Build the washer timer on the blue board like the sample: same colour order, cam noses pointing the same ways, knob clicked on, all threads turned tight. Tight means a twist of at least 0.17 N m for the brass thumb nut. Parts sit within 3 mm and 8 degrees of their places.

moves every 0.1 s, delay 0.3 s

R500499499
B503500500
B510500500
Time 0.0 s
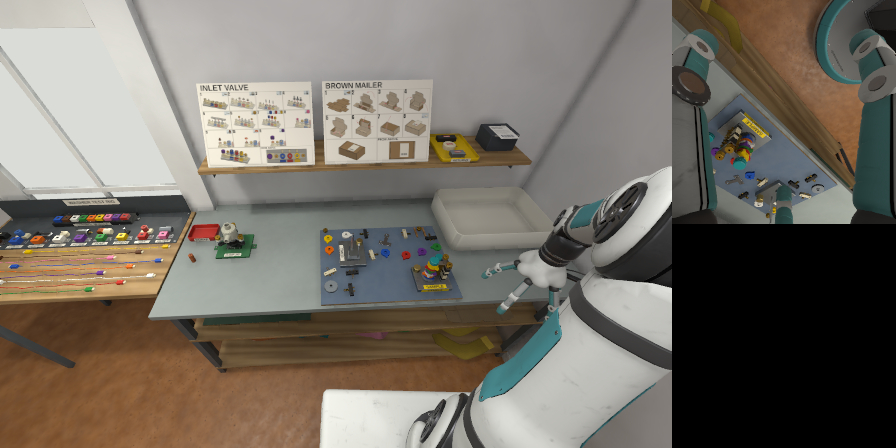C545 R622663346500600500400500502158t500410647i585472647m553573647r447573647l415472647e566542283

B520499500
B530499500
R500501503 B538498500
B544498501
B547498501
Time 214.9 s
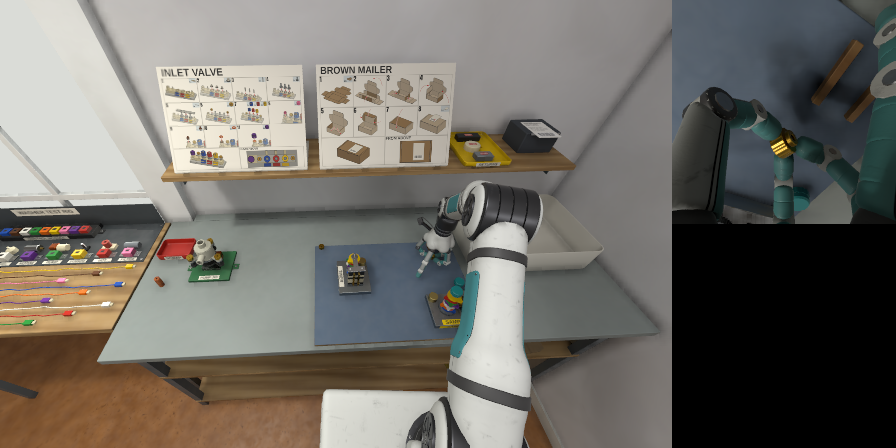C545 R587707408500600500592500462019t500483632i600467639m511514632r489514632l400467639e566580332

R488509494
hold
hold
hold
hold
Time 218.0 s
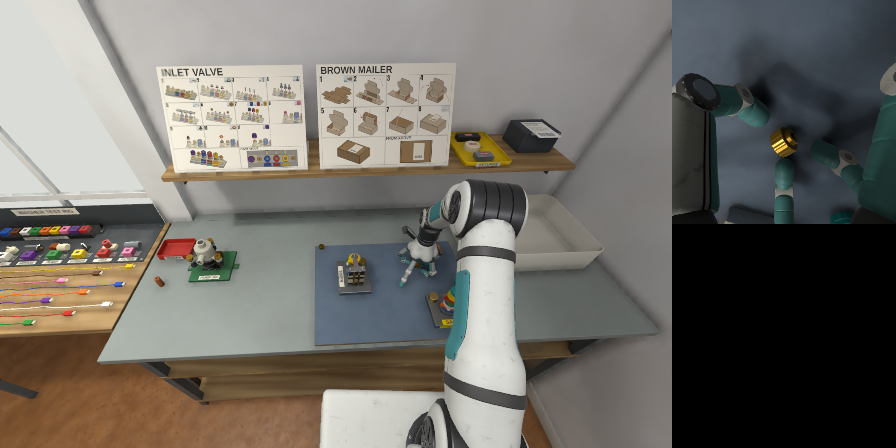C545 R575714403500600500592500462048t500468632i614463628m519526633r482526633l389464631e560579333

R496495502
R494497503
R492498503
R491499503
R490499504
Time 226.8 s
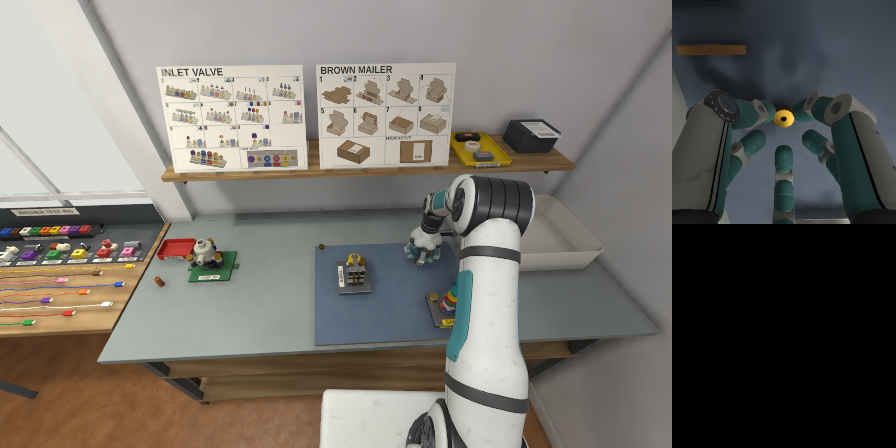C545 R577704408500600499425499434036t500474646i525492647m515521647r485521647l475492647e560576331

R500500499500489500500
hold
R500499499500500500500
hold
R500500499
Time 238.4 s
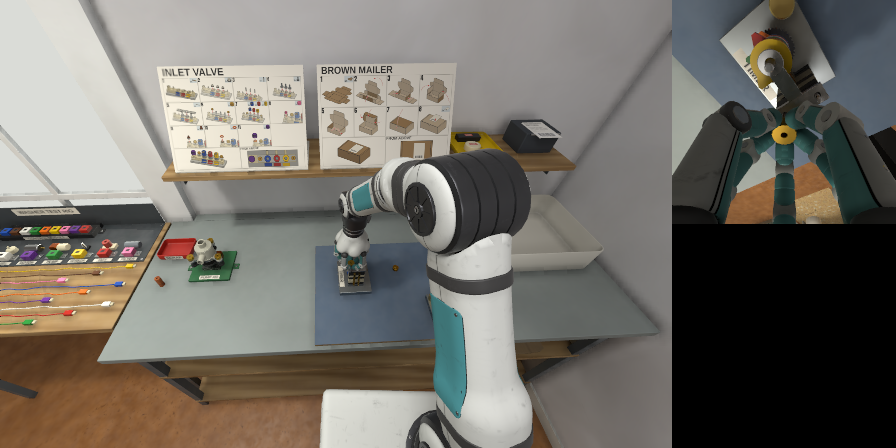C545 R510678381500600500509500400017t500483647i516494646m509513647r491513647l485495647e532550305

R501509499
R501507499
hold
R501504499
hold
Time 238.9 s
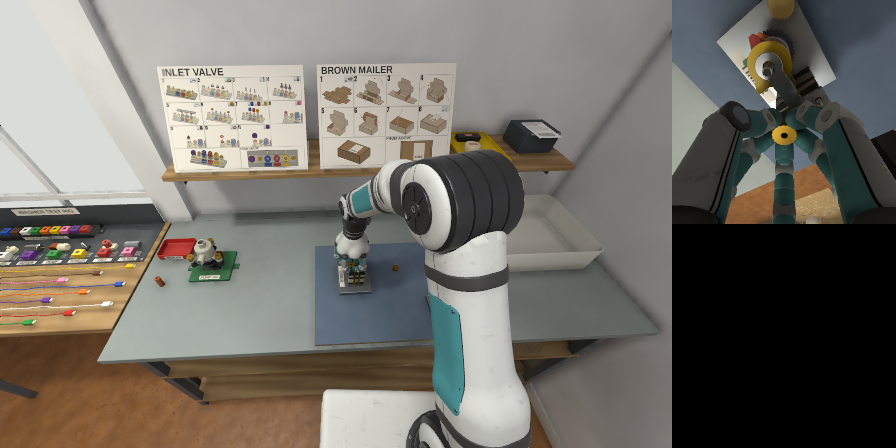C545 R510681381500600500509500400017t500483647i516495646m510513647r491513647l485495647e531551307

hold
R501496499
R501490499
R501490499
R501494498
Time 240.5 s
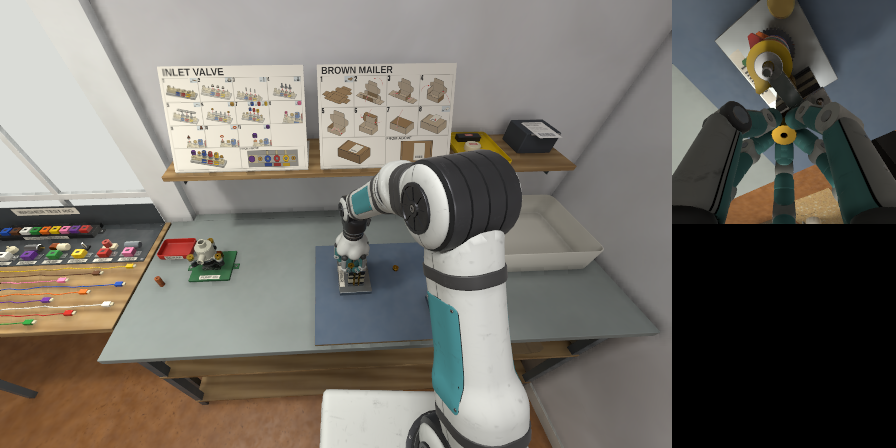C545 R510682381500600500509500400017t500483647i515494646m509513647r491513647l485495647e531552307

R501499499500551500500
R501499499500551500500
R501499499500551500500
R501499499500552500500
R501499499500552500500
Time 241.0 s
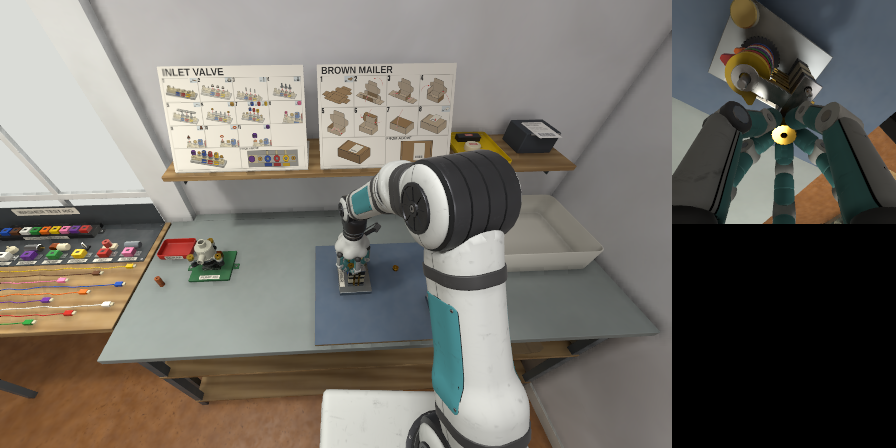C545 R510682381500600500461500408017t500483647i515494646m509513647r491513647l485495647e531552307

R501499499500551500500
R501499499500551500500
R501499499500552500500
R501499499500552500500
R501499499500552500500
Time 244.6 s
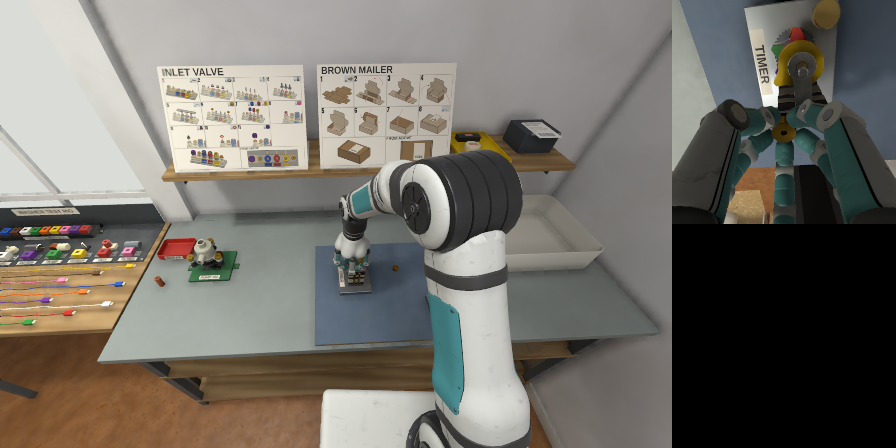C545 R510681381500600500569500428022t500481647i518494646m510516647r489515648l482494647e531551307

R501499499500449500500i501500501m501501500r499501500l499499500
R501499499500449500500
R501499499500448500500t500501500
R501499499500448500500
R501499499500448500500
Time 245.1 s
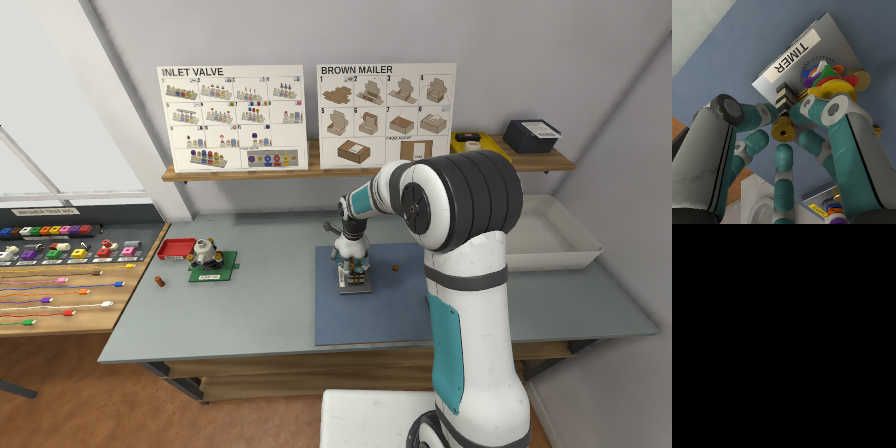C545 R510681381500600500600500506030t500477647i521493646m513519646r486519647l478493646e531552307

R501499499500449500500
R501499499500449500500
R501499499500448500500
R501499499500448500500
R501499499500448500500
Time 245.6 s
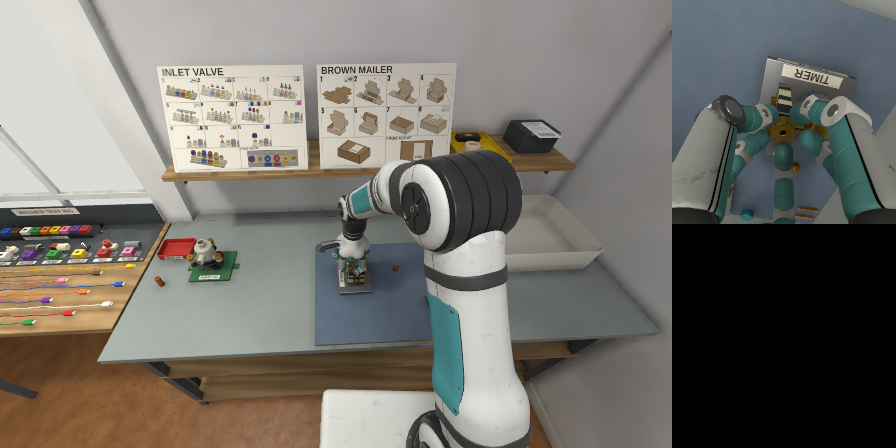C545 R510681381500600500552500585029t500478647i521493647m513518646r487518647l479493646e531552307

R501499499500448500500
R501499499500449500500
R501499499500449500500
R501499499500448500500
R501499499500448500500
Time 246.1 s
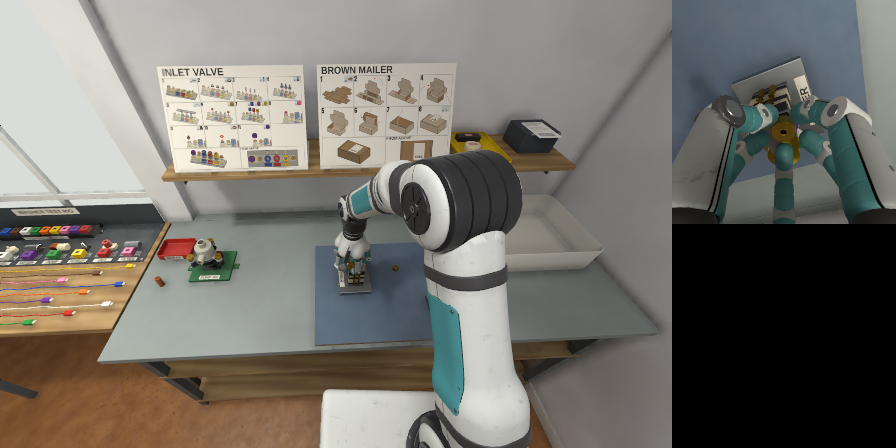C545 R510681381500600500459500591029t500478647i521493647m513518646r487518647l479493646e531552307

R501499498500449500500
R501499498500449500500
R501499499500448500500
R501499499500448500500
R501499499500448500500
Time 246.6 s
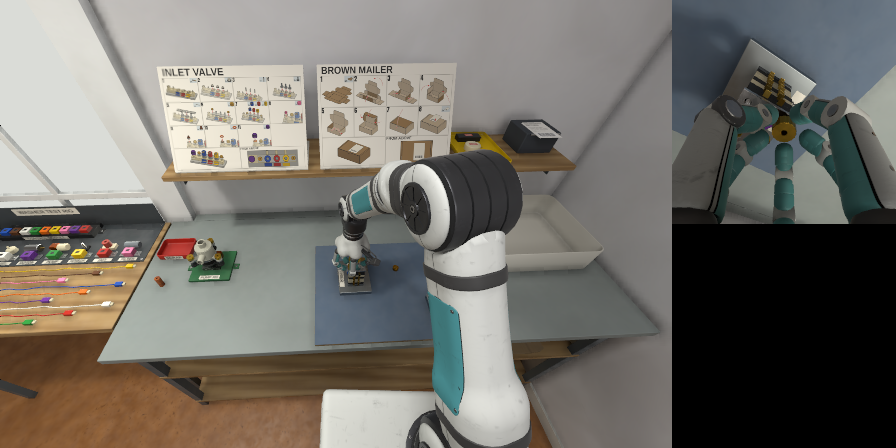C545 R510681381500600500402500519029t500478647i521493647m513518646r487518647l479493646e531552307

R501499499500448500500
R501499499500449500500
R501499499500449500500
R501499499500448500500
R501499499500448500500
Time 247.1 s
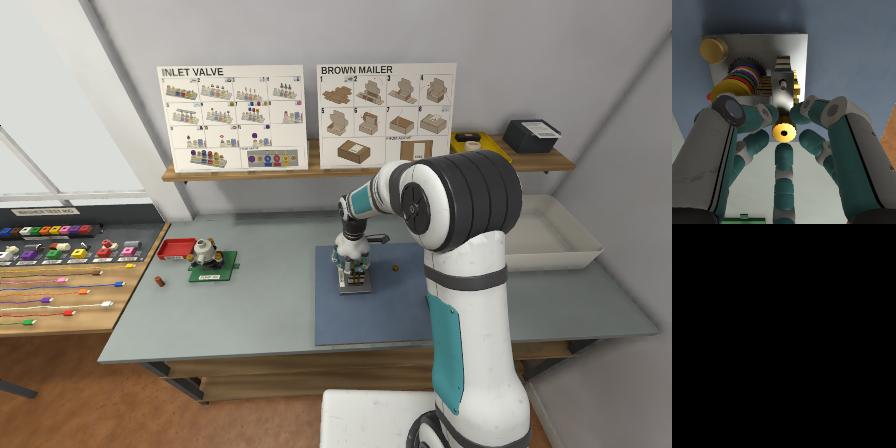C545 R510681381500600500429500430029t500478647i521493647m513518646r487518647l479493646e531552307

R501499499500455501500
R501499499500474501500
hold
R501499499501499500500
hold
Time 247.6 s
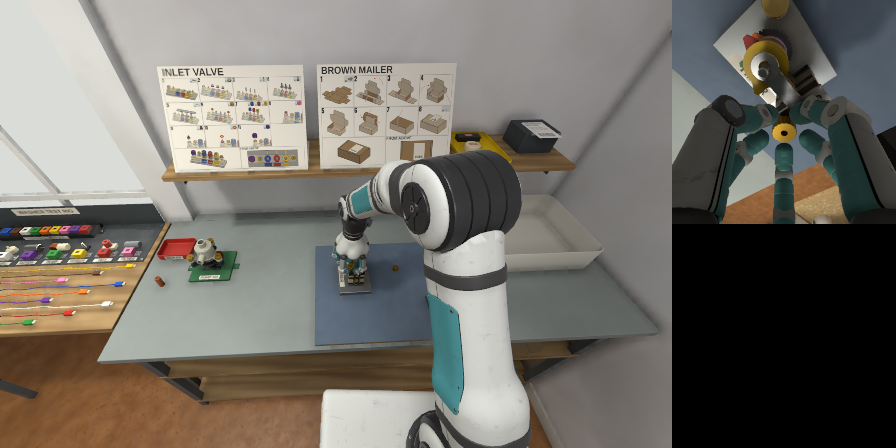C545 R510681381500600500508500400029t500478647i521493647m513518646r487518647l479493646e531552307

hold
Rt500503500i498501500m499498500r502498500l502501500
R501500499t500505500i495502500m497496500r503496500l504502500
R501501499t500505500r503496500l505502500
Rt500505500i495502500m497496500r503495500l505501500
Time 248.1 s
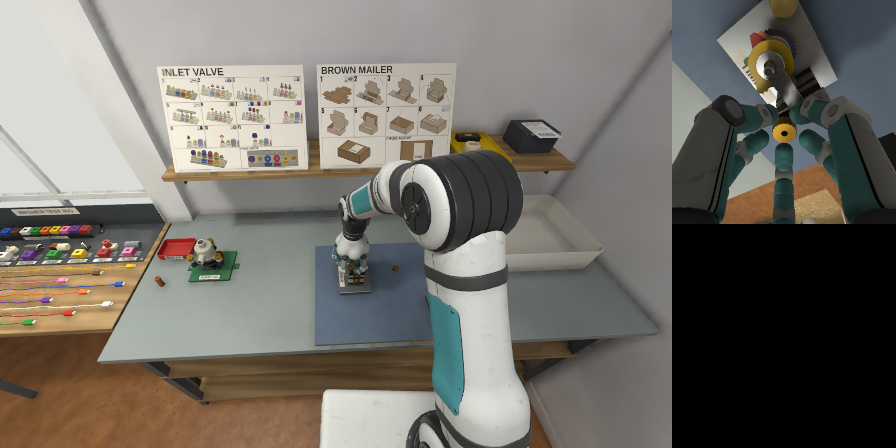C545 R510681381500600500511500401029t500478647i521493647m513518646r487518647l479493646e531551307

Rt500505500i495502500m497496500r503495500l505501500
Rt500501499i498501499m499499499r501498499l501500499
Rt500505497i492502495m496494496r505494495l507502496
R501500498500504500500t500509495i487504492m493490493r508489492l512504493
R501500499500521500500t500511493i484505490m491488491r510487490l515505491
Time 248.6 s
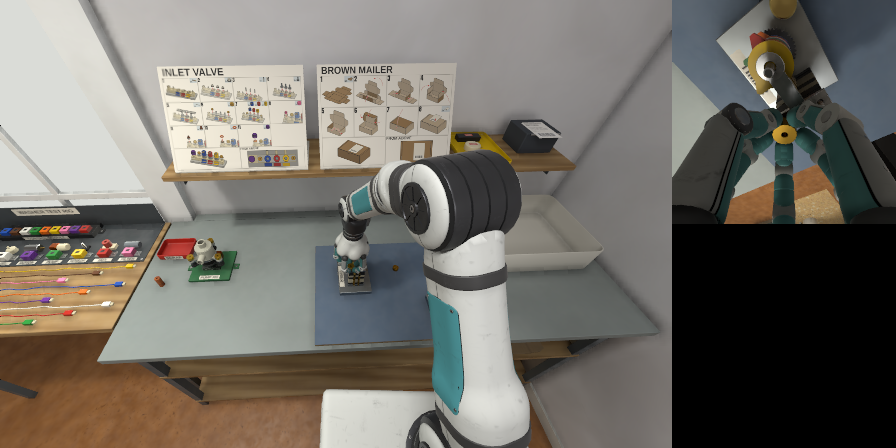C545 R510682381500600500511500401019t500484648i517495648m511515647r490514648l483495647e531552307

R501499499500540500500t500511494i485505491m491489492r509488492
R501499499500550500500
R501499499500552500500l514503492
R501498498500552500500
R501499499500552500500
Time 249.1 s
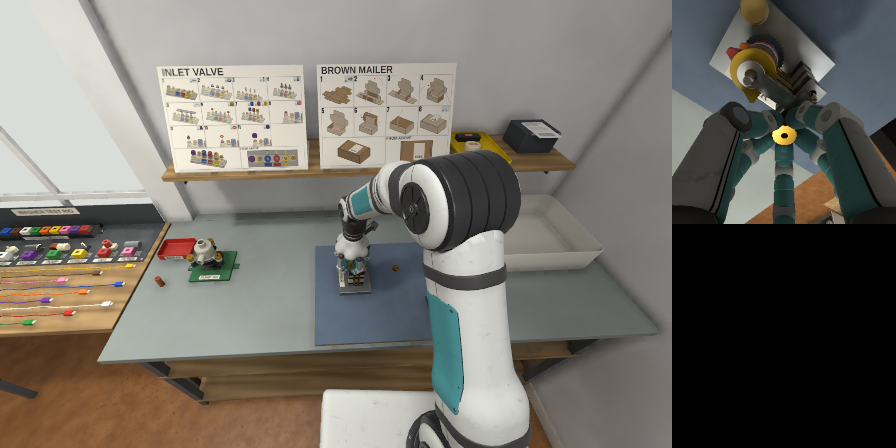C545 R510682381500600500471500404016t500485646i516495646m510513646r490513646l484496646e531552307

R501499499500552500500
R501498499500551500500
R501499499500551500500
R500499499500552500500
R500499499500552500500
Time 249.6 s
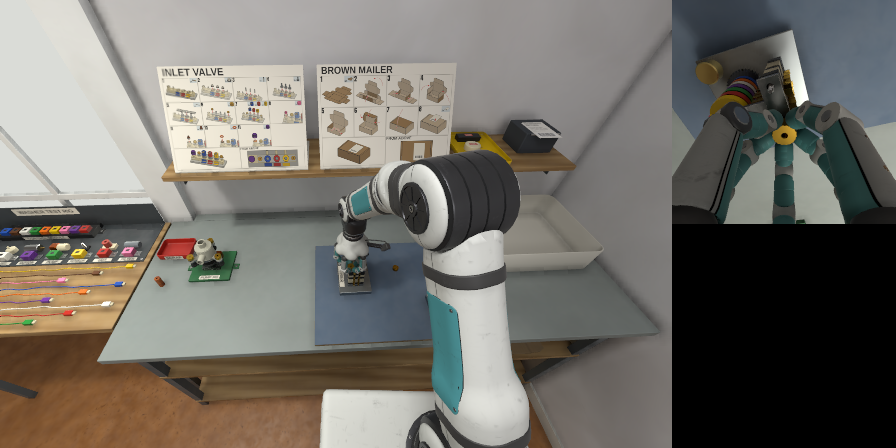C545 R510682381500600500405500469016t500485646i516495646m510513646r490513646l484495646e531552307

R501499499501552500500
R501498499501552500500
R501498499500552500500m491490493l514502492
R501499499500552501500
R501499499500552500500
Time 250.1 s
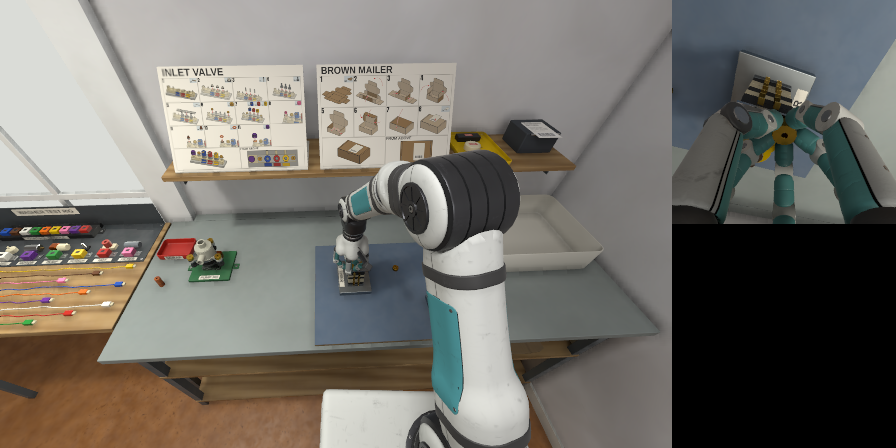C545 R510682381501600500420500560016t500484646i516495646m510513646r490513646l484495646e531552308

R501498499500551500500
R501499499500551500500
R501499499501552500500
R501499499501552500500
R501499499500552500500
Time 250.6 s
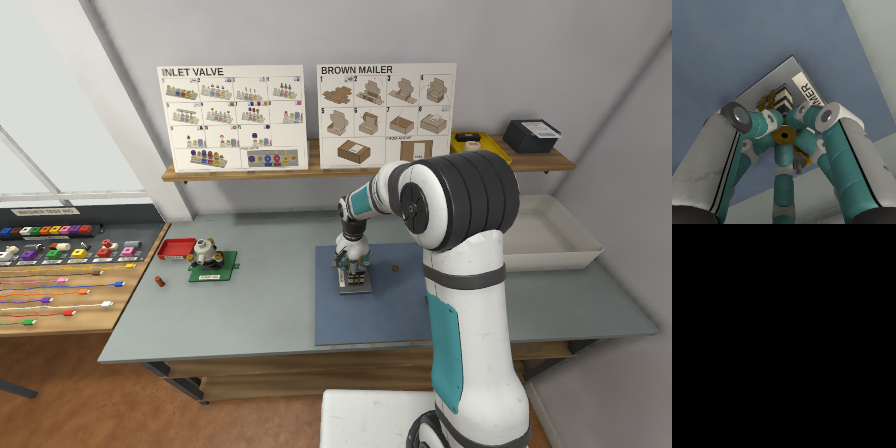C545 R510682381500600499504501600017t500484646i516495646m510513646r490513646l484495646e531552308

R501499500500552500500
R501499499500552500500
R501499499501552500500
R501499499500552500500
R501499499500551500500
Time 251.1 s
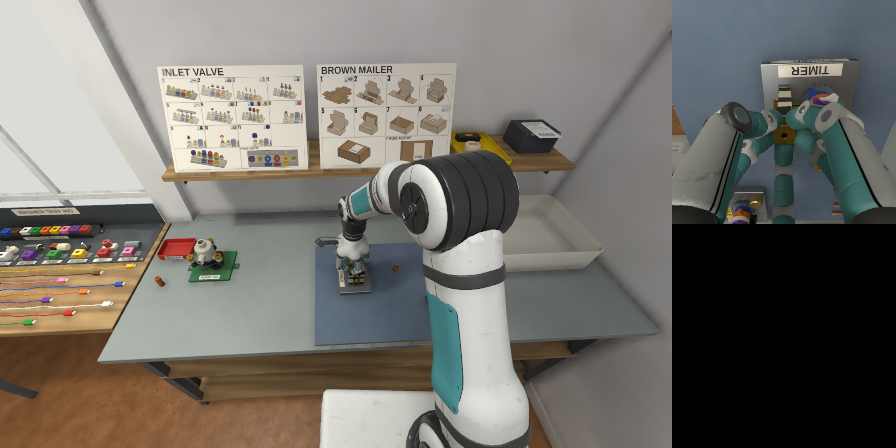C545 R510682381500600500589500545017t500485646i516495646m510513646r490513646l484495646e531552308

R501499499500551500500
R501498499501552500500
R501499499501552500500
R501499499500552500500
R501499499500545500500
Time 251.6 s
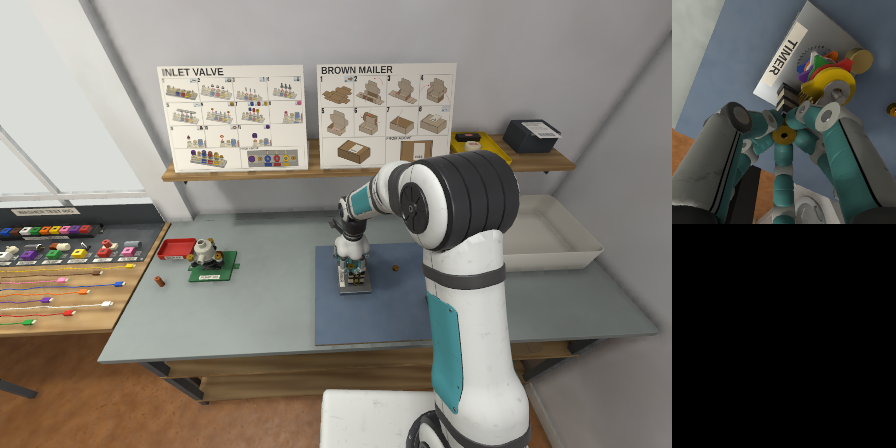C545 R510682381500600500592500462017t500485646i516495646m510513646r490513646l484495646e531552308

R501499499500526500500
hold
hold
R501498499500500500500t500509495i487505493m492491494r509490493l513502493
R501497499t500504498i494502497m496496497r504495497l506501497
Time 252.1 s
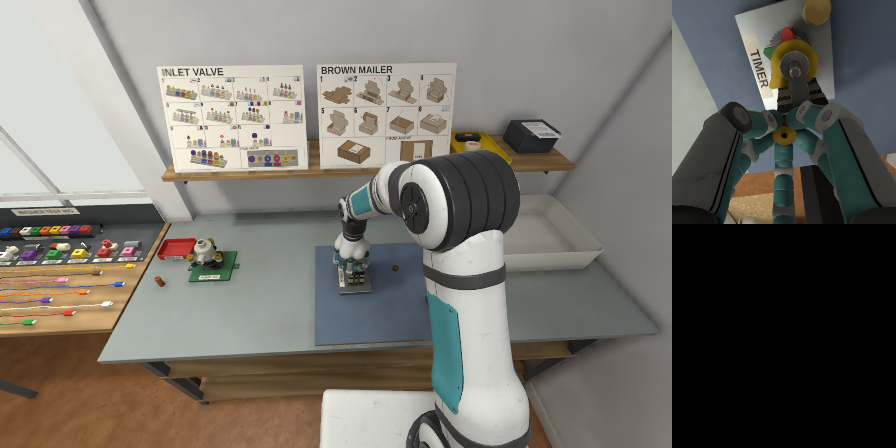C545 R510682381500600500545500410017t500485646i516495646m510513646r490513646l484495646e531552308

Rt500499500i500499500m500500499r499500500l499500500
R501496499500496500500m500501500
R501496499500479500500i501500500r500501500
R501497499500460500500t500500499m500501500r500501500l500500499
R501499499500450500500t500498499i502500499m501501499r500502499l498499499
R501499499500448501500t500496500i503499500m503503500r499503499l497499500
R501499499500448501500t500497500i503499500
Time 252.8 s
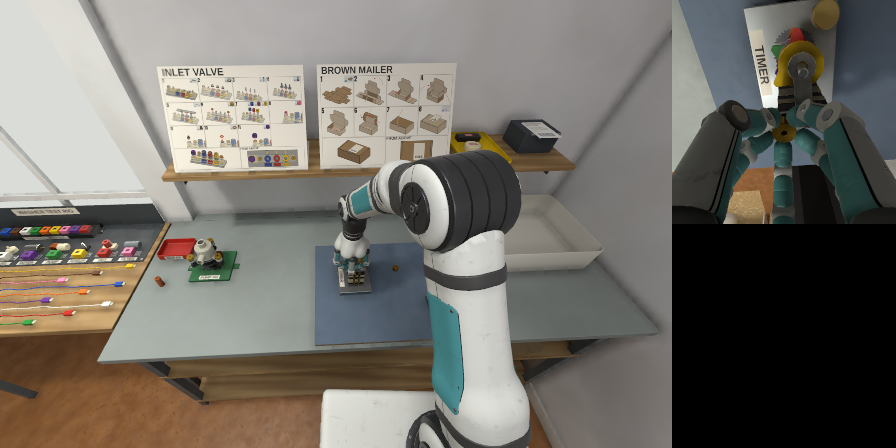C545 R510681381500600500569500428021t500482647i518494647m510515646r488515647l483495646e531552307

R501499499500448500500
R501500499500448500500t500499500m501500500
R501499499500449500500
R501499499500449500500l499500500
R501499498500448501500
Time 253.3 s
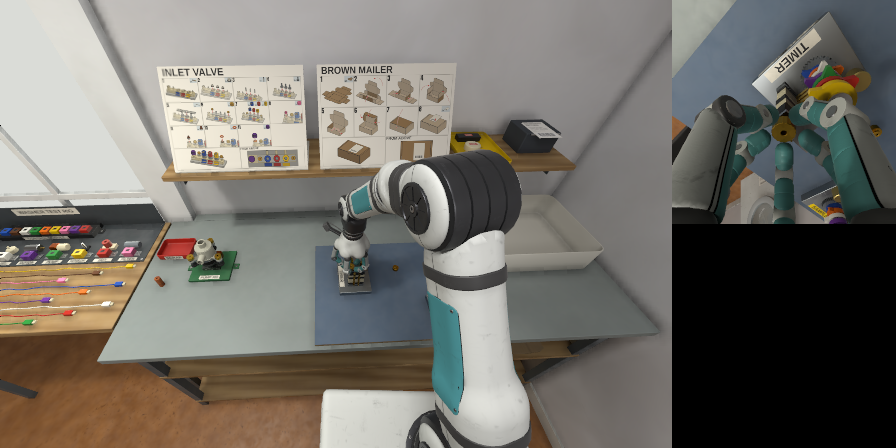C545 R510681381500600500600500507028t500479646i520493647m513518646r487518646l480494646e531552307

R501499499500448501500
R502499499500449500500
R501499499500449500500
R501499499500448500500
R501499499500448500500
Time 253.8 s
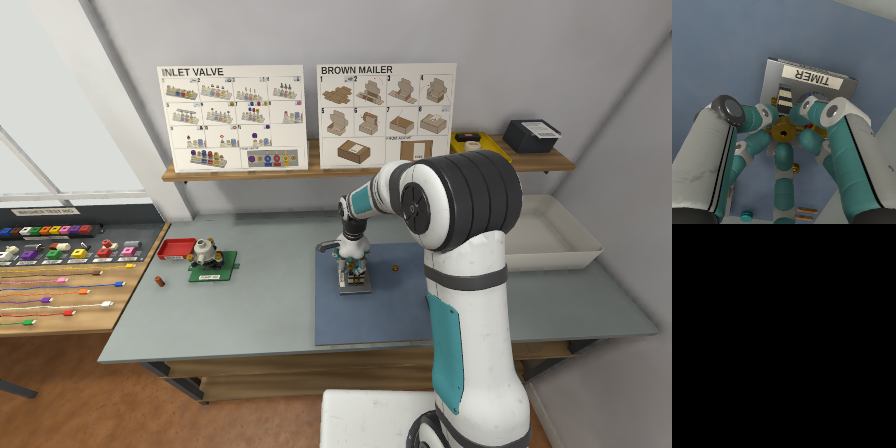C545 R510681381500600500552500586028t500478646i521493647m514518646r487518646l479494646e531552307

R501499499500448500500
R501499499500448500500
R501499499500448500500
R501499499500449500500
R501499499500449500500
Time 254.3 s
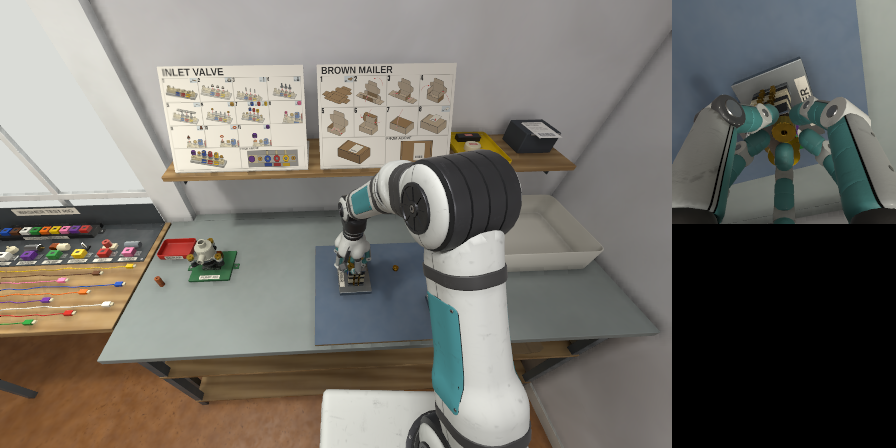C545 R510681381500600500459500591028t500478646i521493647m514518646r487518646l479494646e531552307

R501499499500448500500
R501499499500448500500
R501499499500448500500
R501499499500449500500
R501499499500449501500
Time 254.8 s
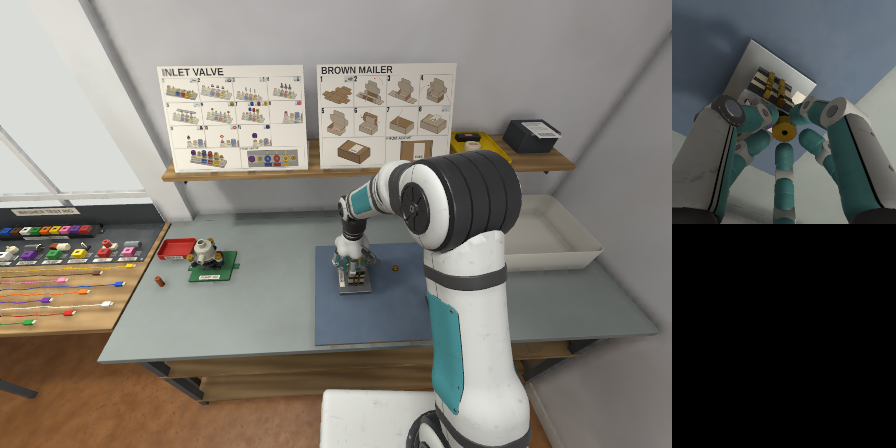C545 R510681381500600500400500509028t500478646i521493647m514518646r487518646l479494646e531552307

R501499499500448501500
R501499498500448500500
R501499498500448500500
R501499499500448500500
R501499499500449500500
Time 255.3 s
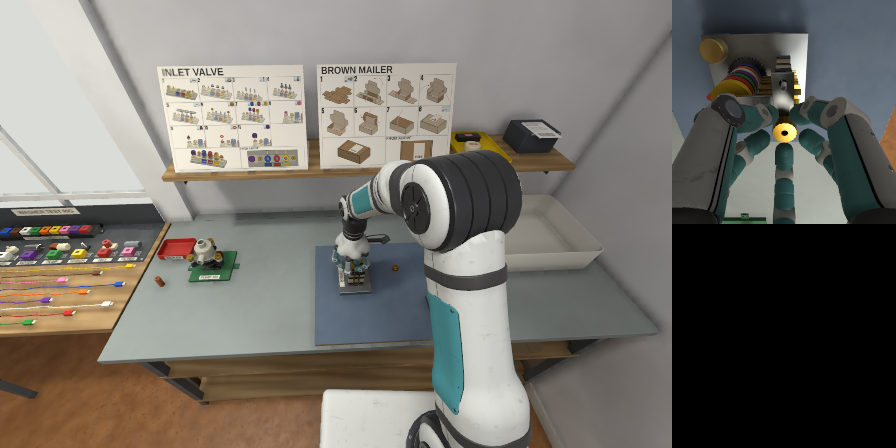C545 R510681381500600500429500430028t500478646i521493647m514518646r487518646l479494646e531552307

R501499499500455500500
R501499499501474501500
hold
R501498499500499500500
hold
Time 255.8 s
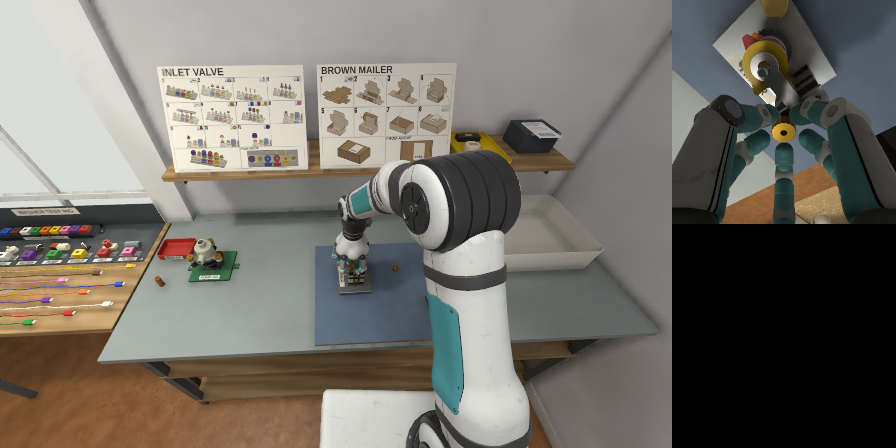C545 R510681381500600500509500400028t500478646i521493647m514518646r487518646l479494646e531552307

hold
R501501499t500502500i498501500m499499500r501499500l501500500
R501502499t500505500i495502500m497497500r502497500l504501500
hold
R501500499t500505500i495501500m497497500r502496500
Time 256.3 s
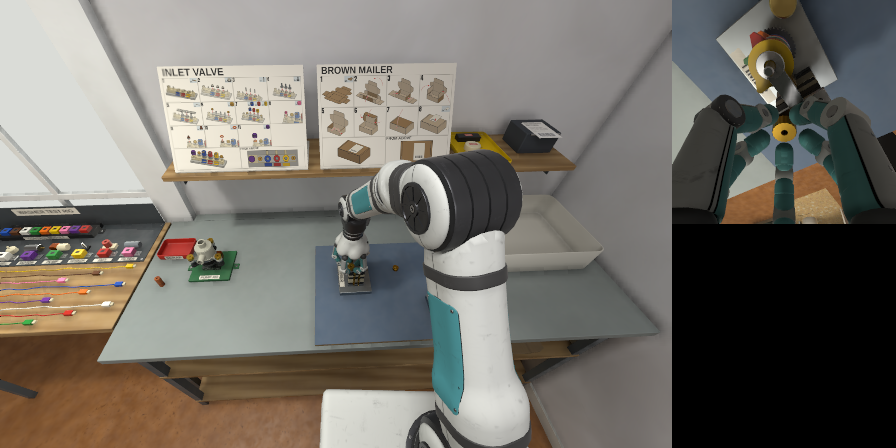C545 R510681381500600500511500401028t500478646i521493647m514518646r487518646l479494646e531552307

Rt500499500i495501500m497497500r502496500l504501500
Rt500499499i500500499m500501500r503496500
Rt500499499i500500499m501501500r500501500l502500500
R501500499500504500500t500506498i492503496m497495497r504495497l505502497
R501500499500521500500t500509497i487504494m493490495r506491494l509503495
R501499499500540500500t500509497i487504494m493490495l509503495
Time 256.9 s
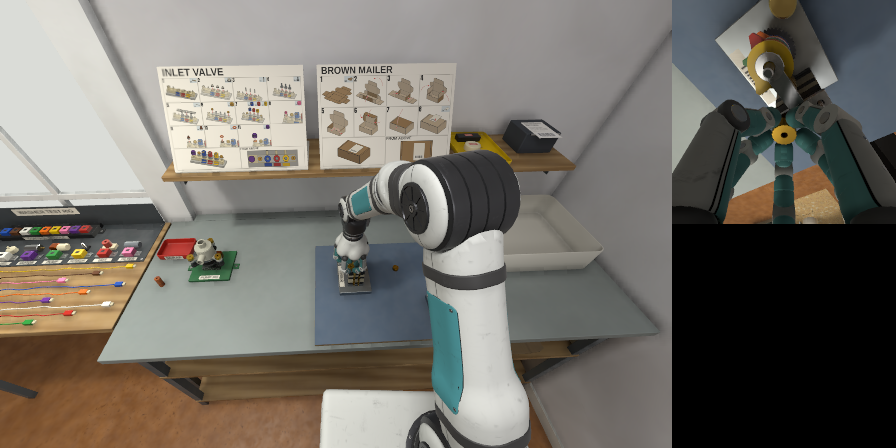C545 R510682381500600500511500401021t500481647i516495648m511515647r489514647l483495647e531552308

R501499498500550500500t500508496i487505493m493491494r506490493l510503494
R501499499500552500500t500510495i486505492m493490493r507489492l511503493
R501499499500552500500t500511494i485506491m492489492r508488492l513503492
R501499499500552500500i484506490m492488492r508487492
R501499499500552500500
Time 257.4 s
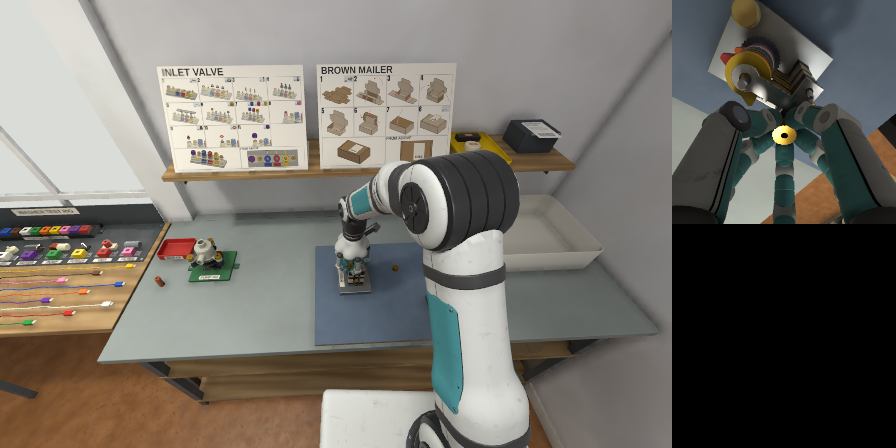C545 R510682381500600500462500407018t500483647i515494647m510514646r491514646l484495646e531552308

R501499499500552500500i484506491l513504493
R501499499501552500500
R500499499501551500500
R500499499500551500500
R501499499500552500500
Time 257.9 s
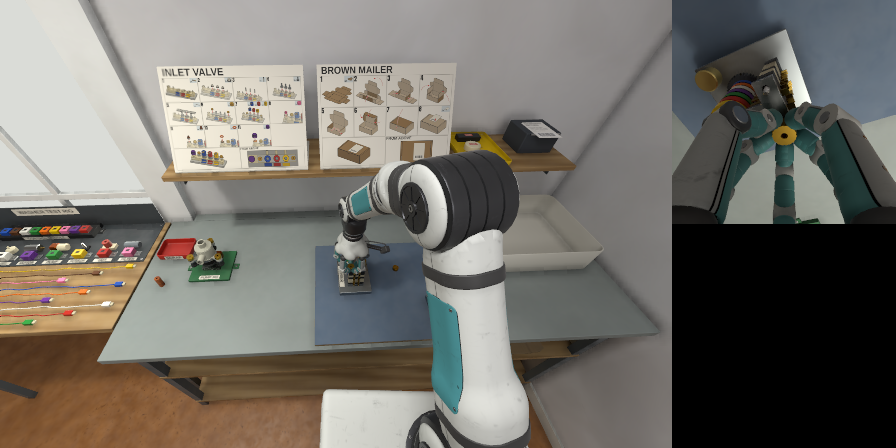C545 R510682381500600500401500488017t500484646i515495647m509514646r491514646l485495646e531552308

R501499499500552500500
R501499499500552500500
R501499499500552501500
R501499499501552500500
R501499499501552500500
